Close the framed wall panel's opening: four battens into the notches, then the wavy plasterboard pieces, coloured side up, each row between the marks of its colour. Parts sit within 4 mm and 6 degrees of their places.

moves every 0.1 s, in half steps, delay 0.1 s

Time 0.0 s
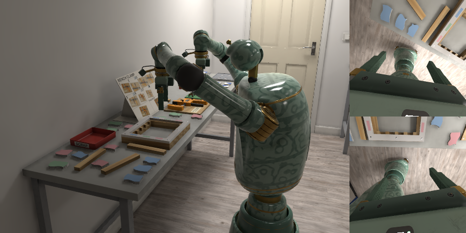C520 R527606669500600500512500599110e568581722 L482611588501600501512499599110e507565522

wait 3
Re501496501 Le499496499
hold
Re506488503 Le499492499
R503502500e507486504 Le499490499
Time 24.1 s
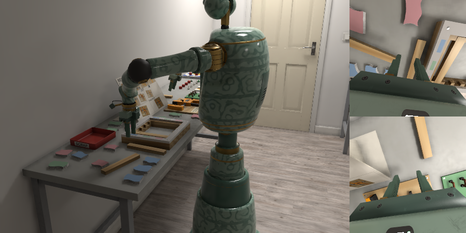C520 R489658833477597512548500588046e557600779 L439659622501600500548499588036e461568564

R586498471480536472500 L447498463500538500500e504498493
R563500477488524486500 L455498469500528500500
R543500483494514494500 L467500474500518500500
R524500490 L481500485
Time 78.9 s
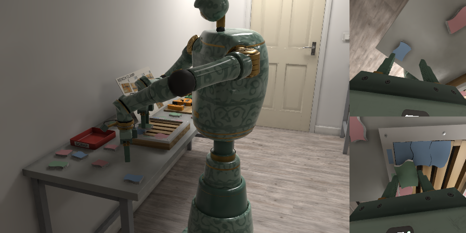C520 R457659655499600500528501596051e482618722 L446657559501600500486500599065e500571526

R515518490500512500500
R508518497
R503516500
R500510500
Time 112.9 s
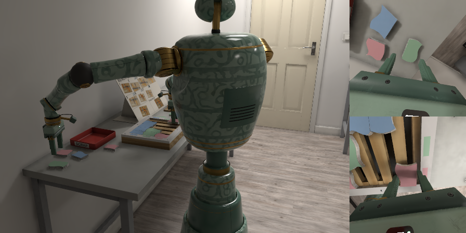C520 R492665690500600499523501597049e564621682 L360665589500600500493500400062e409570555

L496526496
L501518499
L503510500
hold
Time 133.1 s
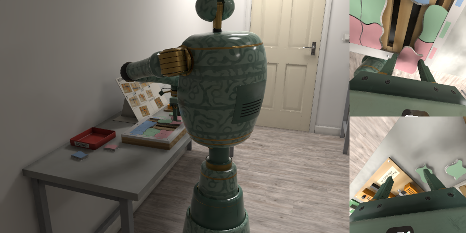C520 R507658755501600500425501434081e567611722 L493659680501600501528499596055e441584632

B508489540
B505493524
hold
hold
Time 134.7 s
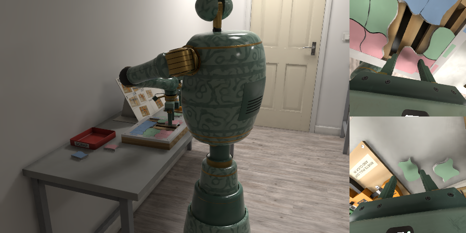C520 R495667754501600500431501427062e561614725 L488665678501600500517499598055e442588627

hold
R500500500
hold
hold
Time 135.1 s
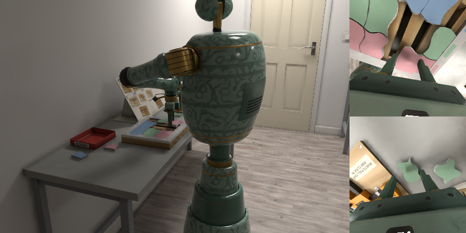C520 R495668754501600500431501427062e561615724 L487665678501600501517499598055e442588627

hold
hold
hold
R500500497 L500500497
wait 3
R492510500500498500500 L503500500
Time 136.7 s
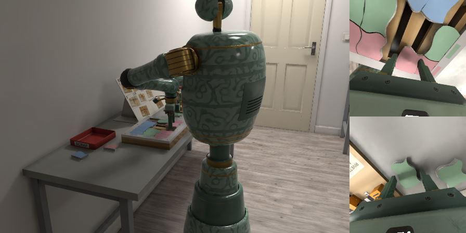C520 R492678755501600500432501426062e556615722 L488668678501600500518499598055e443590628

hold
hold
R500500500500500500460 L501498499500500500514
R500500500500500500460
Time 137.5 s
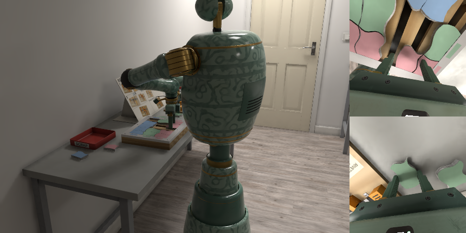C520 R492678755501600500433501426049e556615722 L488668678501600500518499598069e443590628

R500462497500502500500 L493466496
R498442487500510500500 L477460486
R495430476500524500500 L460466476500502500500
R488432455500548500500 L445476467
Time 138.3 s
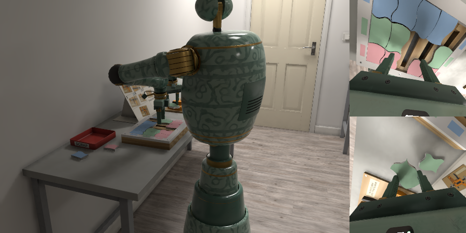C520 R488658738501600500402501482049e557616721 L471659668501600501521499598069e431582613

R483496425499584501500e487516476 L440500465499504501500
R481500427499584501500e485516475 L440500465499504501500
R483500431500584500500e485512478 L440500465
R484500432501584501500 L440500465500504500500
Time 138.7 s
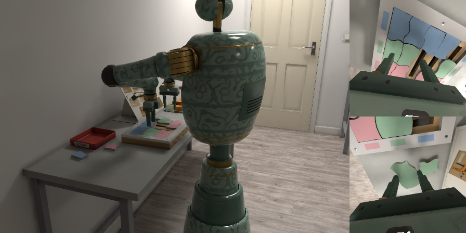C520 R485658723500600499409501542049e555620716 L458659661501600501523499597069e426581601

R484500432501586501500 L440500465500504500500
R484500432499586501500 L441500463500504500500
R484498432499584501500 L441500463
R483498431500582503500e480508478 L441500463499504501500
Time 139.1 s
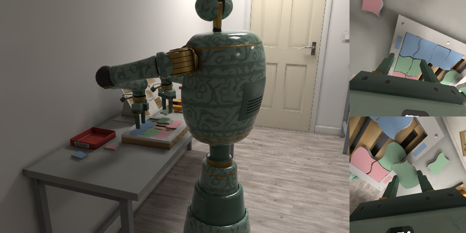C520 R481658709500600499451501587049e551621713 L446659653501600501526499597069e423579589

R483498431501584501500e478508474 L440498465
R483500428499584501500e477506472 L440498465500504500500
R483500425499584501500e475504474 L440500465
R483502423499584501500e474504470 L441502463499502501500
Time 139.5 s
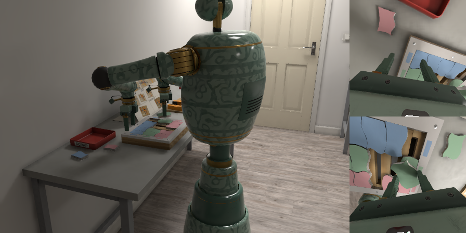C520 R477658694500600499509501600049e546622707 L433659646501600501529499596069e422578579

R481504421501584501500e472504465 L441502463499502501500
R483506431501570501500e476506464 L441506463500504500500
R487510444499552501500 L443512465
R490514458499534501500 L445520467500502500500
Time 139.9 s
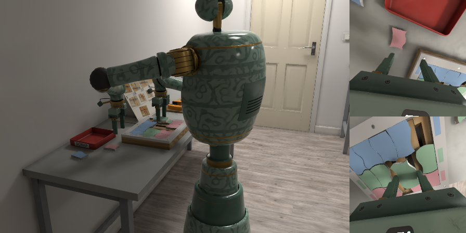C520 R474659679500600500557500582049e541623700 L420661638501600501531499595069e423578572

R494518472499518501500 L451526473500502500500
R498520487500508500500 L467530480
R501518496 L483530489
R501510499 L494526497
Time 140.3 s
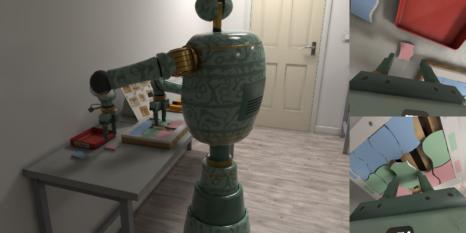C520 R473663675500600500564500577049e541625697 L413667633501600501532499595069e423580570

R501506499 L500518500
L500510500
hold
hold
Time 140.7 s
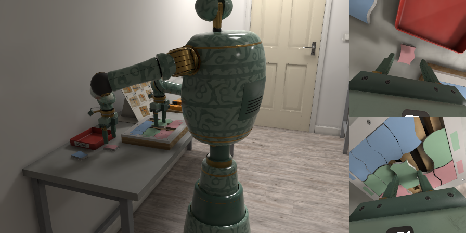C520 R473664675500600500564501577049e541625696 L412669633501600501532499595069e424582571

hold
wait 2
R493500499500502500500 L507512498500500500489
R486500498 L510524498
R487498496501502501500 L508530500
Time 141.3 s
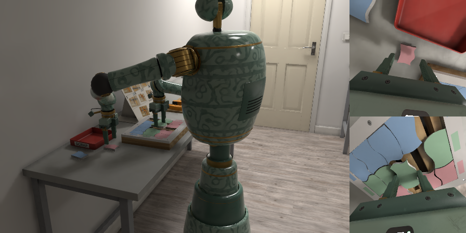C520 R471664675500600499565501576049e540624696 L414672633501600501532499595058e424583571

R493500499 L506528500
R499502499 L503522500
R500504500 L501516499
R501508499 L501512499
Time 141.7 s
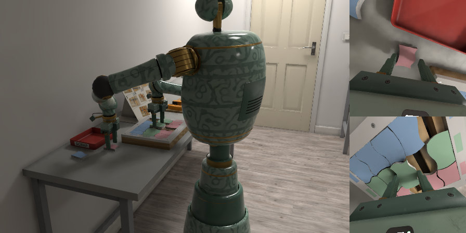C520 R470665674499600500565500576049e539624695 L414677633501600501532499595058e424586573

R501510499 L500508500
R500510500 L500504500
R499508499
R499504499
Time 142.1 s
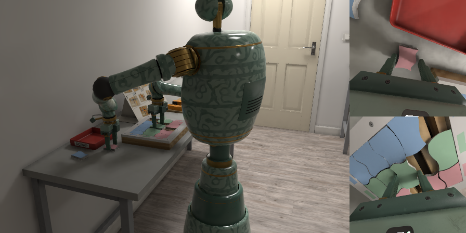C520 R470667674499600500565500576049e539625695 L414678633501600501532499595058e425587573

hold
hold
R500498500500500500519 L501498501500500500460
L501498501500500500460
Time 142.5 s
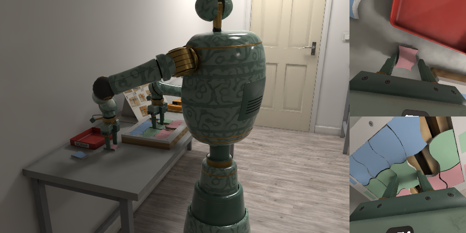C520 R470667674499600500565500576066e539624694 L414678633501600501532499595054e425587573

L500500500500502500460
L501500499500500500490
R503496500 L501496499500500500490
R501482501 L501480499500500500490
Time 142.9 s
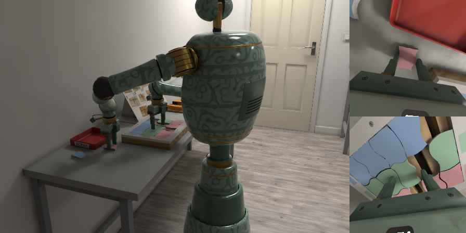C520 R470667674499600500565500576068e539624695 L414678633501600501532499595046e425586573

R500466508 L501462501500502500500
R499460527500498500500 L511442505499512501500
R501466548500494500500 L523432511499528501500
R503478561499490499500 L540436519500552500500
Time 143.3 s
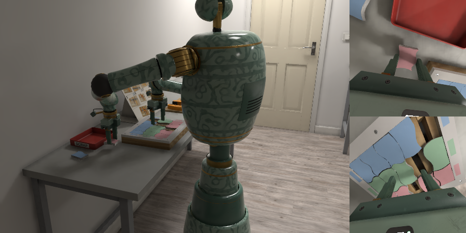C520 R470660680499600500563500577068e539622699 L416667634500600501541499591046e423581570

R503486566499488499500 L556450526499574499500
R502492568500488500500 L564466528499582499500
R500494566500488500500e509492522 L566480530499584499500
R502496568500488500500 L566490530500584500500
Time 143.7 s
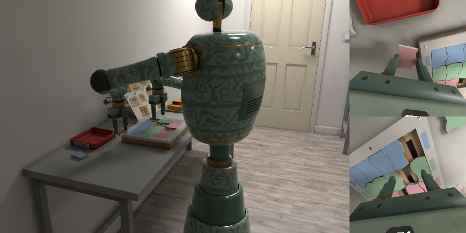C520 R470658694499600499556501583068e541620705 L429660640501600500584499554046e423580574

R503498566500488500500 L564496528500586500500
R502500568501486499500 L563498527500584500500
R500500566501486499500 L562498528500584500500e501504542
R502500568500486500500 L560500527500584500500
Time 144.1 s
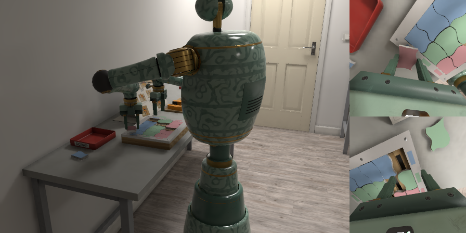C520 R470658708500600499548501588068e542617710 L442659646501600499600499494046e423581582

R502498568501488501500 L560500527500586500500
R502498568501488501500 L560498527500584500500
R502502568500488500500 L560498527500584500500
R502506565500488500500 L561500525500584500500
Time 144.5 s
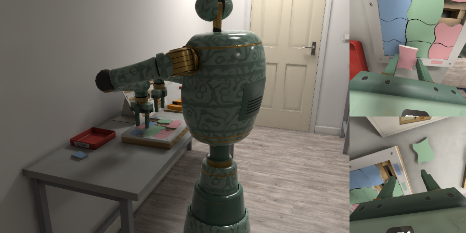C520 R470658723500600499539501592068e542614715 L455659652500600499577499436046e424583592

R502508565500488500500 L563500527500584500500
R503516564503488500500 L564498528500584500500
R501526557501490501500 L566498530500584500500
R501530540 L570502531500584500500
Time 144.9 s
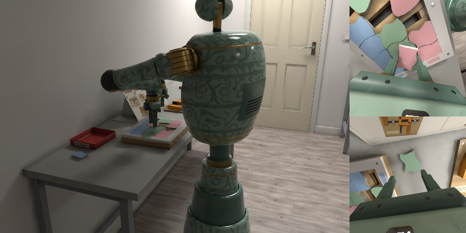C520 R470661735500600499532501595068e541611717 L466659657500600499532499405046e427585600

R502530521500498500500 L572504532500582500500
R502526507 L563506527500568500500
R500518500 L551508521500552500500
R500510497 L536514515501534499500
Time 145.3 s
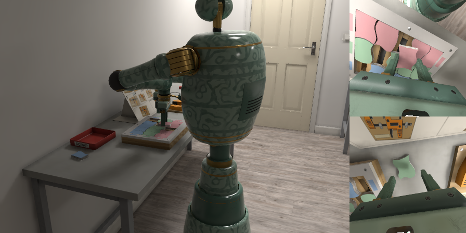C520 R470668739500600499531501595068e540609717 L481661664499600499474499404046e434589615

L524518509501518499500
R500502500 L514520505
R500500500 L504518501
L501512499501500501500
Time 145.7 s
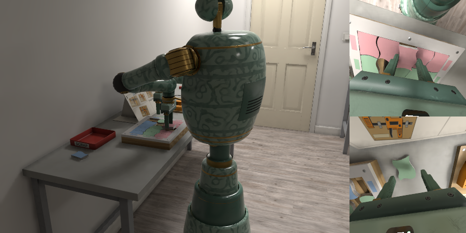C520 R470668739500600499531501595068e540610717 L485665666500600499466499406046e437593617

hold
hold
hold
L500500500
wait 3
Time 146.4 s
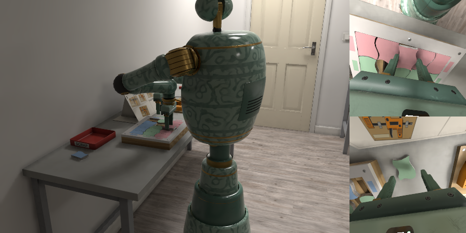C520 R470668739499600499531501595068e540610717 L485666666499600500466500406046e437593616

hold
R497512497 L501500501500506500500
R494526494500498500500 L503502503500510500500
R494532494 L503502503
R497530497 L501504501
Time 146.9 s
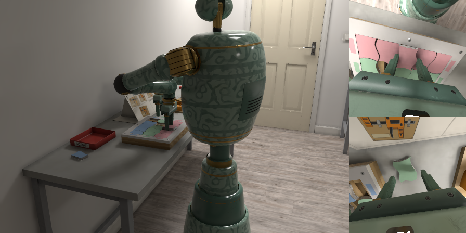C520 R469673738500600499530501595068e538610715 L485666666499600500462500408046e437594617

R500526500 L500506500
R501520499 L501508499
R501512499 L501508499
R500508500 L500508500
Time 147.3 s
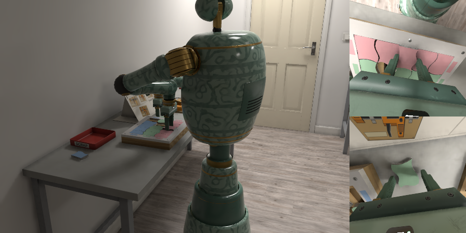C520 R469677738500600499530501595068e537610714 L485668666499600500462500408046e438595617

R500504500
hold
hold
hold
R501500499500500500460 L501500499500500500516
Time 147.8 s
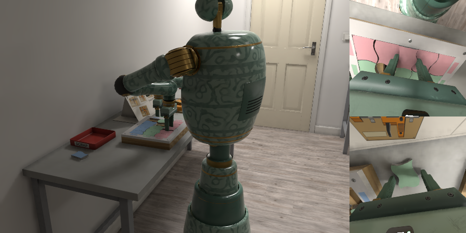C520 R469678738500600499530501595068e537610714 L485668666499600500462500408046e438595617

R500500500500500500460
R500498500500500500460
R500498500500500500490
R501490499501500501490 L499488499
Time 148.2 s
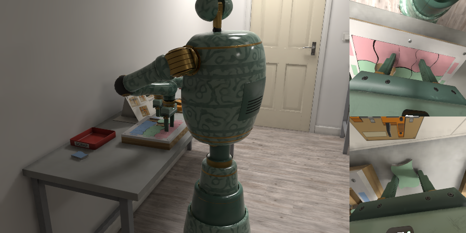C520 R469678738500600499530501595053e536610714 L485669666499600500462500408062e438595617

R501474499501500501490 L497472497
R501456496 L481460491500492500500
R501442487 L456460477500476500500
R502440477 L427470461500456500500
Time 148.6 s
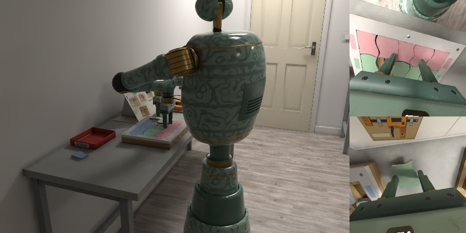C520 R469670737499600500530501595053e539611716 L480661664499600500469500405062e433590613

R503444465499502499500 L401482447499436499500
R503454453499504499500 L390492442499424499500
R506466445 L387496442500418500500
R507476438499504499500 L388498443499414501500
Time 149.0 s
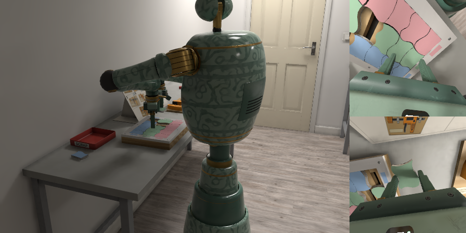C520 R470660728499600500531501595053e542613715 L458659652500600500522500402062e425584593

R508484433499504499500 L393500445499416501500
R507492432500504500500 L397500446500416500500
R507496432500504500500 L401500447500416500500
R508500430499504499500 L400500449500414500500
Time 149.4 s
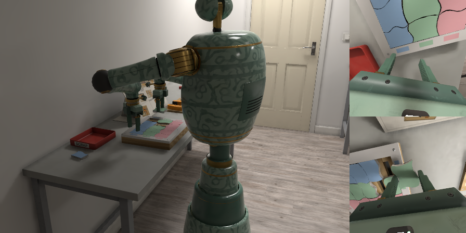C520 R472658714499600500534500594053e544617712 L436659641500600499576499435062e423580575

R507500432499504499500 L400500449500414500500
R507502432500504500500 L400500449500416500500
R508502433500504500500 L398500447499416501500
R508506433500504500500 L397498446499416501500
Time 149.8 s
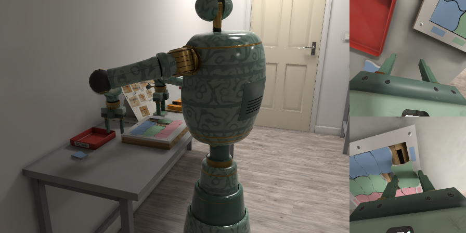C520 R474658700499600500537500593053e544620708 L415659630501600499600499492062e424578565

R508508433499504501500 L393498445500414500500
R507512443 L391502443500416500500
R505518460499502499500 L391508443500422500500
R502520477 L400516449500432500500
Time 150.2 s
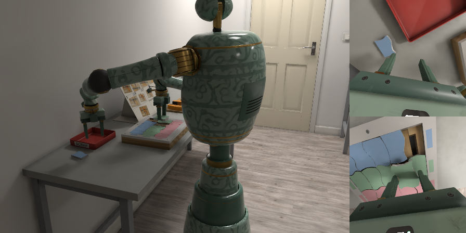C520 R475661688499600500539500592053e544623704 L391660618502600500586499552062e424577561

R501520490 L424526461499450501500
R501516499 L451532476499470501500
R501508501 L474534486500486503500
R501502501 L491530497
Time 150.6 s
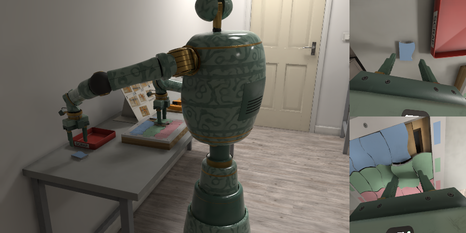C520 R475664687500600499540501592053e545624702 L379665611502600500569499572062e424580565

L499522499
L501514501
L501506501500500500500
hold
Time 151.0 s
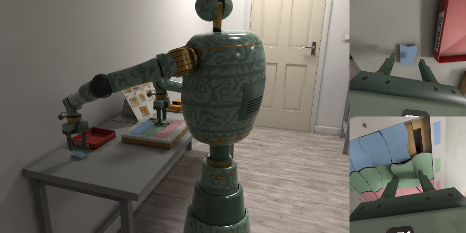C520 R475664687500600499540501592053e545624702 L378669611501600500569499573062e424583567

hold
L501500499
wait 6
R499500499500502500500 L504510496
R497500497500504500500 L507522493
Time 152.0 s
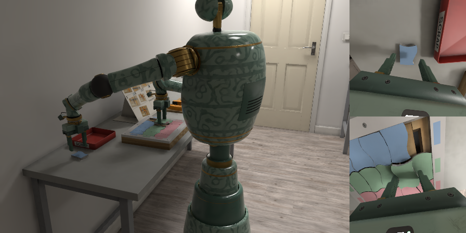C520 R475664687500600499540501592053e545624702 L378670611501600500569499573062e424583567

R498502496 L507530496
R500506497 L504530498
R500508500 L503524500
R500510500 L501518499
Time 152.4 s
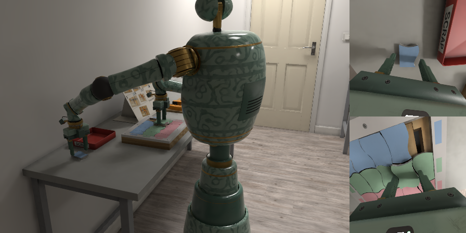C520 R474665687500600499541501591053e544624702 L380676610501600500569499573062e425586568

R501508499 L500512500
R501508499501502501500 L500508500
hold
hold
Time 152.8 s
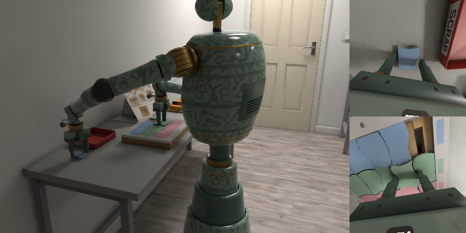C520 R474667687499600500542500591053e545625701 L379678610501600500569499573062e425587569

hold
R501500501500500500514 L501500499500500500460
L501500499500500500460
L501498499500500500460
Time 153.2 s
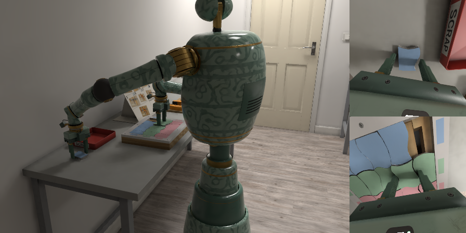C520 R474667687499600500542500591067e545625701 L379679610501600500569499573050e425587569

R501498499 L500498500500500500490
R501488499 L500488500500500500490
R501472501 L501472501500500500490
R507460510e499494510 L506450506500506500500e494466483
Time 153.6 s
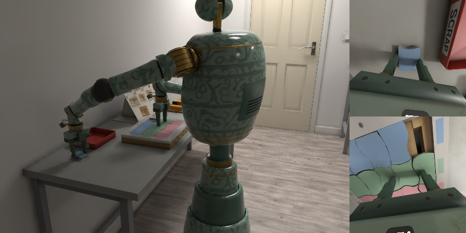C520 R474666687499600500542500591067e545624702 L379677610501600500569499573049e425586568

R519458524 L512432514500512500500
R528466538e521486542 L529426533500528500500
R534476546499500499500e530478559 L554434560500552500500
R538486550e535482553 L570452580500570500500
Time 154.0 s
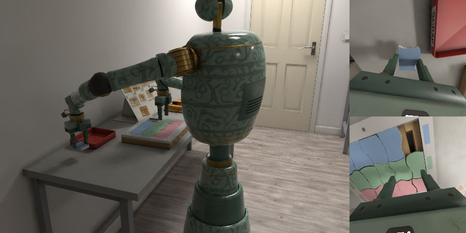C520 R479658692499600500542500591067e549622710 L384664615501600500579499561049e424578564

R538492550 L579474591499576499500
R539496549 L581490591499580499500
R538496550 L580496590500582500500
R539498551 L577498587500584500500
